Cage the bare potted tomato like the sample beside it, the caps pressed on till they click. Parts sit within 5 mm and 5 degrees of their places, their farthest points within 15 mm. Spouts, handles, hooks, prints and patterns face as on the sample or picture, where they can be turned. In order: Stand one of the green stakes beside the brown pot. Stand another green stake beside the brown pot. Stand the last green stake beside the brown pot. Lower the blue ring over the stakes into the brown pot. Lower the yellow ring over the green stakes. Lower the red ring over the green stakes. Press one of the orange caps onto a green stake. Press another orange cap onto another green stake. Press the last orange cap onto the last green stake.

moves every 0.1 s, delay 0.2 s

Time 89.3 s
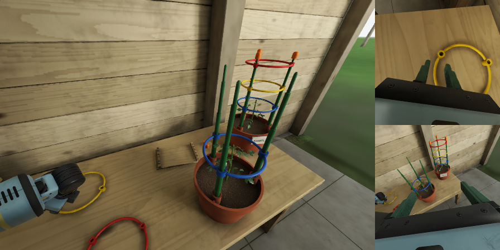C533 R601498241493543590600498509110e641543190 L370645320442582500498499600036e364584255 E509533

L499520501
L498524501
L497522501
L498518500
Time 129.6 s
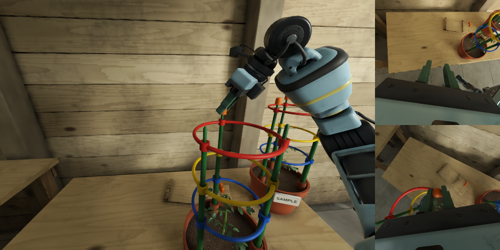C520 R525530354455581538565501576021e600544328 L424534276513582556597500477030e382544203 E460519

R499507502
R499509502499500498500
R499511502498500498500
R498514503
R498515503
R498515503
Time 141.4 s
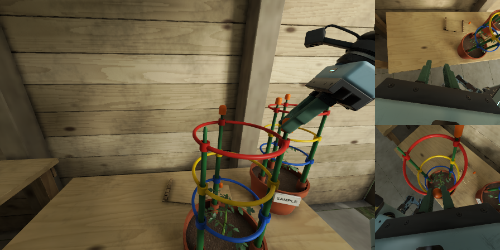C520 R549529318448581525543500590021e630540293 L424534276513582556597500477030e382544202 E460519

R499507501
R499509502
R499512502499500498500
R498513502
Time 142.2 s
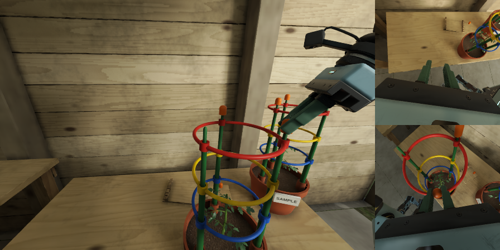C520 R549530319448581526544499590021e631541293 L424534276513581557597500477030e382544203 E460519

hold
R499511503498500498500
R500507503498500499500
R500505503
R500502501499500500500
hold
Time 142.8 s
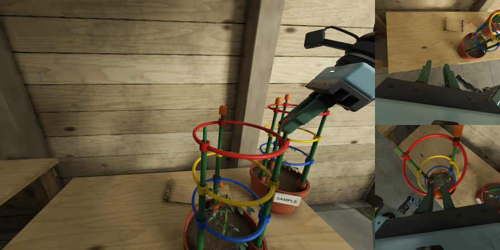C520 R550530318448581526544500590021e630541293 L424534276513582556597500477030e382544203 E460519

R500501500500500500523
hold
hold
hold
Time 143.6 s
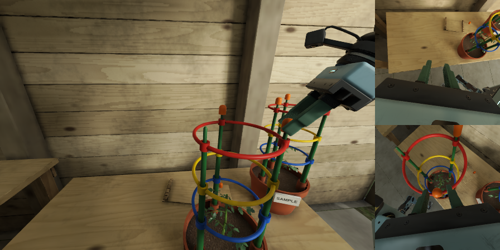C520 R550529318448581525544500590044e630541292 L424534276513582556597500477030e382544202 E460519

R527484524497507502500e504492486
R526497540496509502500e504498490
R521510550496510502500e500504502
R513522554497510500500
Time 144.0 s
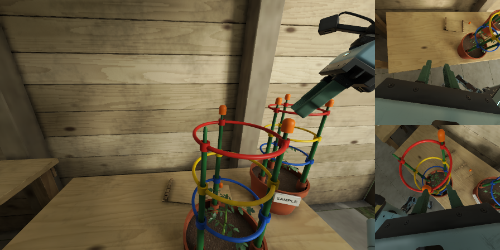C520 R560522325448581526550504586044e631538289 L424534276513582556597500477030e382544202 E460519

R506531554498510498500
R500538550498510496500
R496542546499510495500
R494545543500510495500
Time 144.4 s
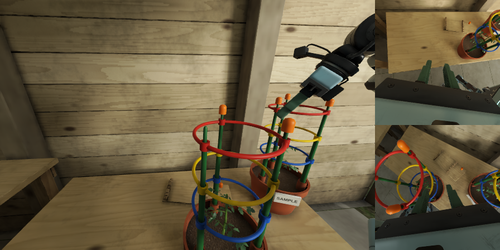C520 R565532348452583529562508578044e631539291 L424534276513582556597500477030e382544202 E460519

R493547541500510496500
R492550538500510496500
R492551536501510497500
R491552534502510498500
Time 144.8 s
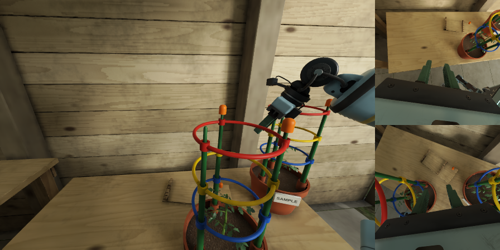C520 R563552367463586534574505567044e628541296 L424534276513582556597500477030e382544202 E460519

R491552532502510498500
R491554531502511499500
R491554530502511500500
R491554528503511500500
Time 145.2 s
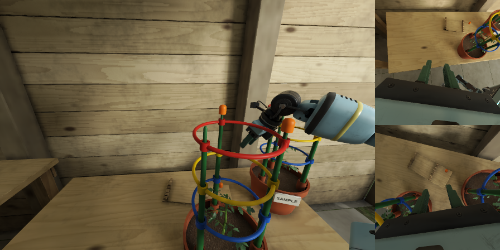C520 R560574381472587541583501555044e626543302 L424534276513582556597500477030e382544203 E460519

R491555527503511500500
R491555527503511500500
R491555527503511501500
R491556526503511501500
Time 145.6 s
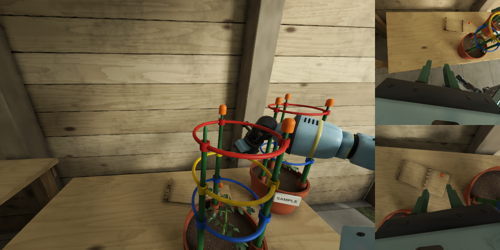C520 R557598394479586548591499541044e621549310 L424534276513582556597500477030e382544203 E460519

R491556525503510501500
R492556525503510501500
R492555525503510501500e475534516
R492551522502509501500e475531513
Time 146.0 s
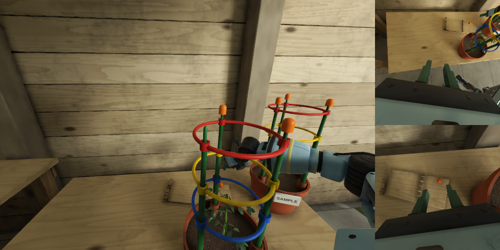C520 R554621406487584553597499526044e613562319 L424534276513582556597500477030e382544202 E460519

R493544519502507501500e476528511
R495535513
R496523508501502500500
R497513504
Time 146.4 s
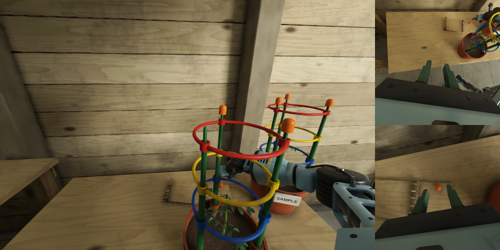C520 R552643415493582556599499514044e603576324 L424534276513582556597500477030e382544202 E460519

R498507502
hold
R499501500
hold
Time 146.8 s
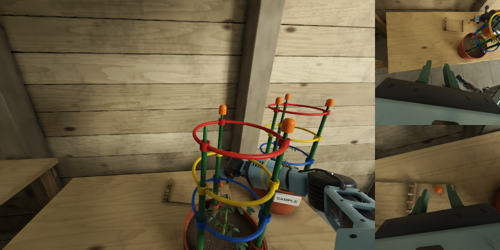C520 R552648417494582557599499513044e599581326 L424534276513582556597500477030e382544202 E460519

hold
R499510502500500501500
R499520504
R499524505
R499522506
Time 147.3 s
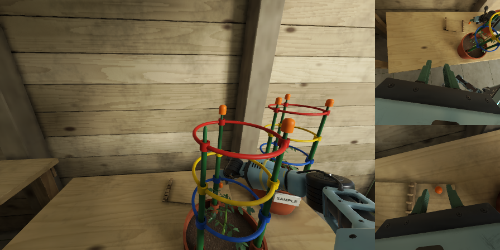C520 R551651417493582557599500513044e598582326 L424534276513582556597500477030e382544203 E460519

R500518505501501500500
R500514503
R500509502
R500505501
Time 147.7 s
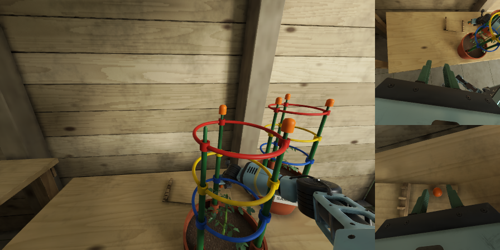C520 R551660419493582558599500512044e593587326 L424534276513582556597500477030e382544202 E460519

hold
R500501500
R500500500500500500460
R500500500500500500460
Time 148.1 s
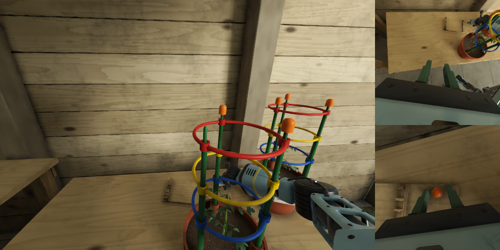C520 R551661420493581558599500512044e591589326 L424534276513582556597500477030e382544202 E460519

R500500500500500500460
hold
hold
hold
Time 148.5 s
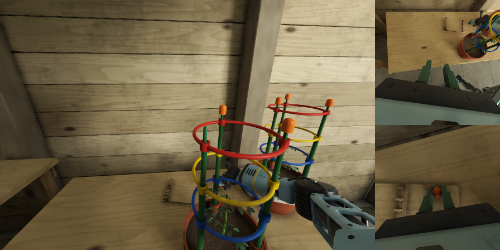C520 R551662420493581558599500512021e591589326 L424534276513582556597500477030e382544202 E460519

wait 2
R500488500500499500500
R499475499499498500500
R497462497499495499500
R494453495499492498500
R493444493498490498500
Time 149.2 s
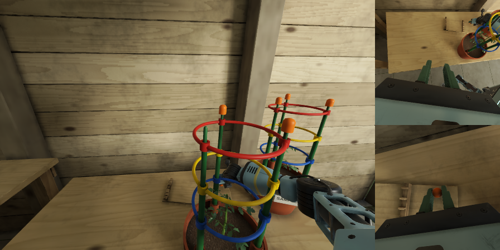C520 R551656419492582557599500513021e594586326 L424534276513582556597500477030e382544202 E460519

R492440490497488498500
R491439489497487498500
R490439488497486497500
R490439487497486497500
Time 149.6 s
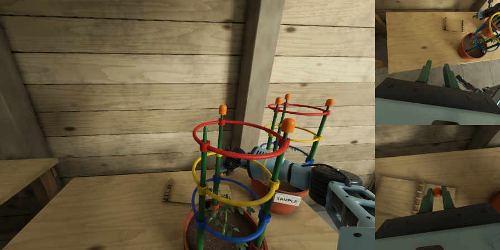C520 R548633416487583554596497528021e601576326 L424534276513582556597500477030e382544202 E460519

R489439486497486498500e502481502
R489439486497485498500
R489439485497485498500
R488441484497485498500
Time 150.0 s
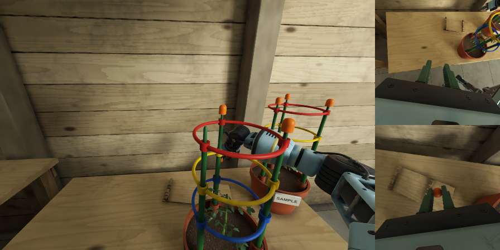C520 R543607410480586547588495547021e603567326 L424534276513582556597500477030e382544202 E460519

R488441483497484499500
R488441482496484499500
R487441481496485499500
R485442479496485499500
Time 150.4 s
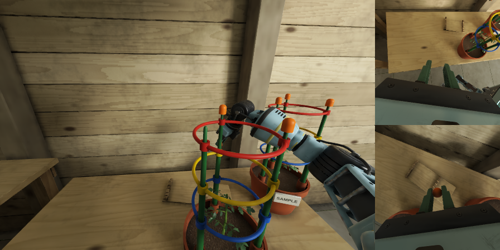C520 R538580403472588537575496566021e599562329 L424534276513582556597500477030e382544202 E460519

R484443476495484500500
R483444473494483501500
R482446470494483501500
R480449466494483502500e490453497
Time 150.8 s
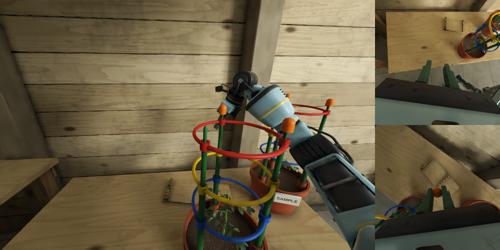C520 R532555394465591523556501583021e587555335 L424534276513582556597500477030e382544202 E460519

R479452462493483504500e499450491
R479454456492483506500e500457489
R478460451493482506500e497468491
R478469447495482506500e499483494
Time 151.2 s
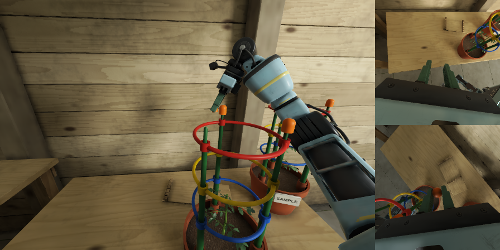C520 R524533379458591505533511594021e580538335 L424534276513582556597500477030e382544202 E460519

R480476443498483506500e502494497
R483484439501483507500e508502498
R487492437503483507500
R489498437506484507500
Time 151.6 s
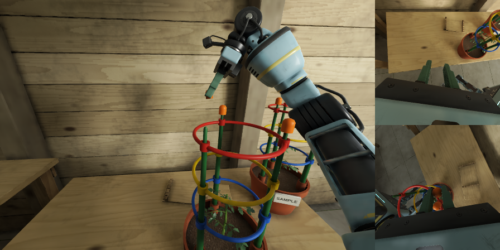C520 R514518356451586487506518598021e580529332 L424534276513582556597500477030e382544202 E460519

R491503439508485507500
R493506445507486506500
R494508454506488505500
R495511468504492504500
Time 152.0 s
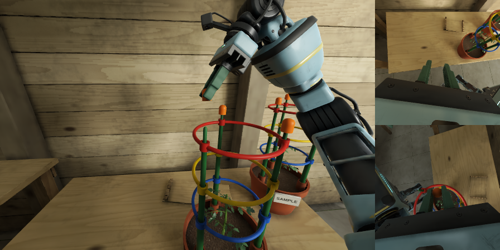C520 R509517329447583483481508598021e585531331 L424534276513582556597500477030e382544202 E460519

R497513482502495502500
R499510492e508504498
R500505496500499501500e505501498
hold
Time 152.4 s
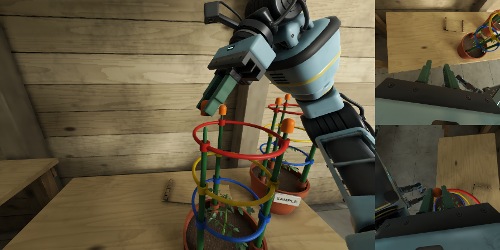C520 R507521315445582481468500595021e588534331 L424534276513582556597500477030e382544203 E460519

R500501500
hold
hold
R499503500
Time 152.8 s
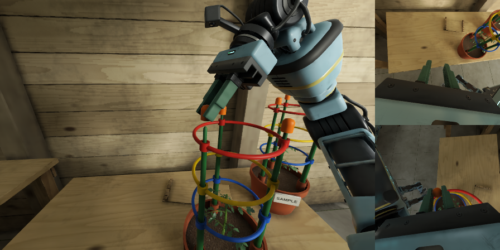C520 R507522313445581481467500594021e589534331 L424534276513582556597500477030e382544202 E460519

R498507499
R499509499
R500509500
R500510500
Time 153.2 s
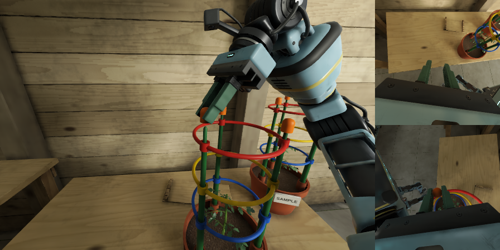C520 R507524313445581481467500594021e589535331 L424534276513582556597500477030e382544202 E460519

R500512500
R500511500
R500509500
R500506500
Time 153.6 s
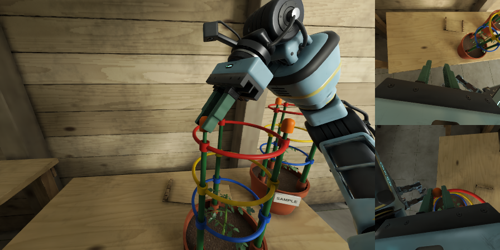C520 R506528313445581481467500594021e591537330 L424534276513582556597500477030e382544202 E460519

hold
hold
R499507500501500498500
R498509500
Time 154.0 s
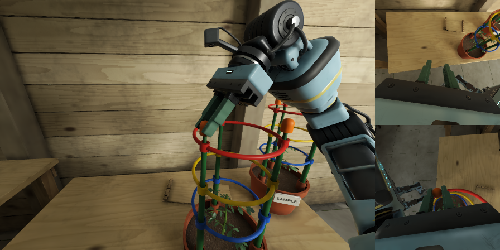C520 R507530313444580481467500595021e593538330 L424534276513582556597500477030e382544203 E460519

R498511500
R498512500
R497514501500499497500
R497515502
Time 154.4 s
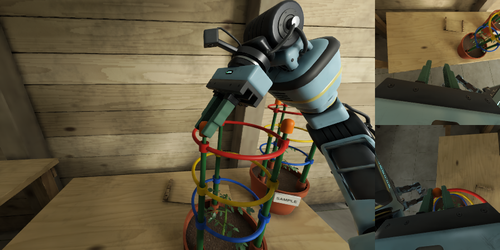C520 R506530313444581481467499595021e592538331 L424534276513582556597500477030e382544203 E460519

R498515502500500497500
hold
R498515501
hold
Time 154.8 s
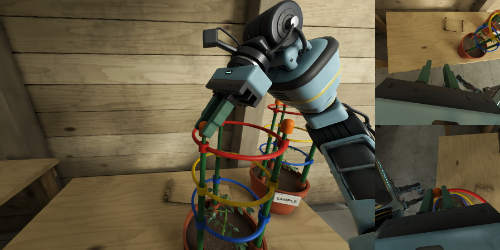C520 R506530313444581481467499594021e592538331 L424534276513581557597500477030e382544203 E460519

R498514502
R499511502500500498500
R500506503499500500500
R500503503
R500501502
R500500500500500500500
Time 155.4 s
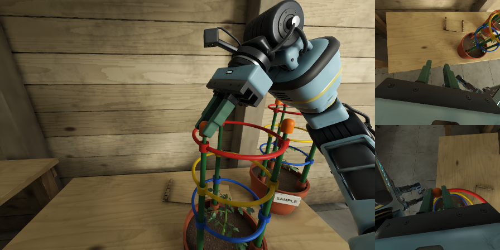C520 R507530313444581481467499595021e592539330 L424534276513582556597500477030e382544203 E460519

R500500499500500501523
hold
hold
hold
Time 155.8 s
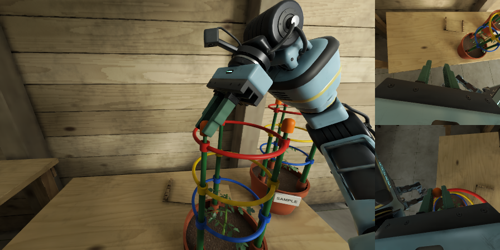C520 R507530313444581481467500595025e592539330 L424534276513582556597500477030e382544203 E460519

R500499501
R505492502
R510484502
R515477499e501491497
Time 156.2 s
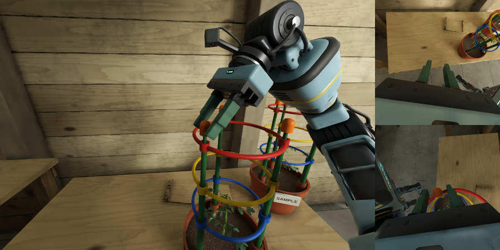C520 R507530313444580481467500595044e593539330 L424534276513582556597500477030e382544202 E460519

R517472494500500500540e500487496
R515471479500500500540e499485496
R511474463499501501540
R508476456499500500540
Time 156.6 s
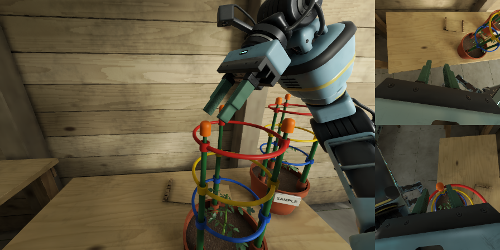C520 R513520313443580481467500594044e593535329 L424534276513582556597500477030e382544202 E460519

R507477459500499500538e484481500
R505481468e484483500
R503487478500500499500
R502493488
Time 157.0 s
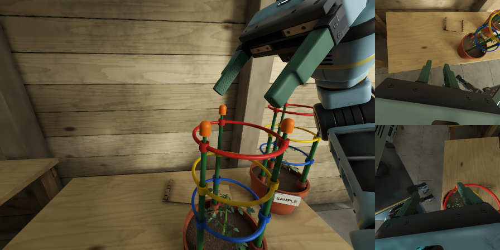C520 R517509296443580480467500594101e589527328 L424534276513582556597500477030e382544203 E460519

hold
hold
R500500501
hold
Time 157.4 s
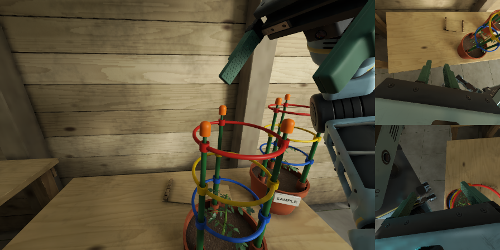C520 R518506290444580481467500595110e586523328 L424534276513582556597500477030e382544203 E460519

hold
hold
hold
hold
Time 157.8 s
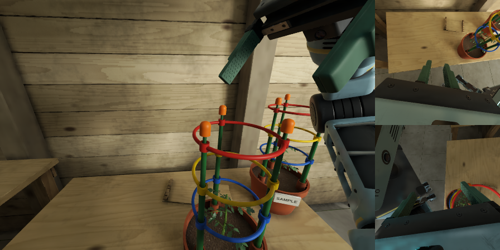C520 R518506290444580480467500594110e586523327 L424534276513582556597500477030e382544202 E460519

hold
hold
hold
hold
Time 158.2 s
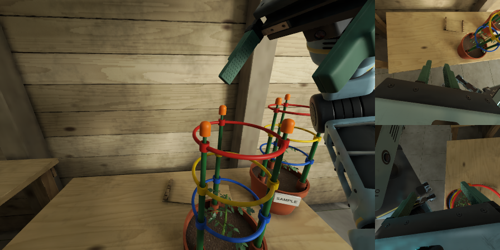C520 R518506290444580480467500594110e586523327 L424534276513582556597500477030e382544202 E460519

hold
hold
hold
hold
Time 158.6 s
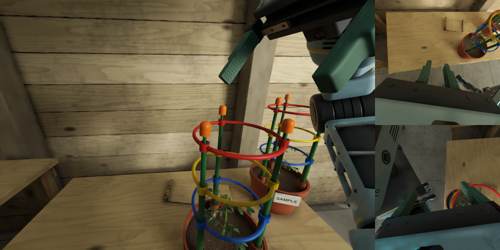C520 R518506290444580480467500594110e586523327 L424534276513582556597500477030e382544202 E460519

done
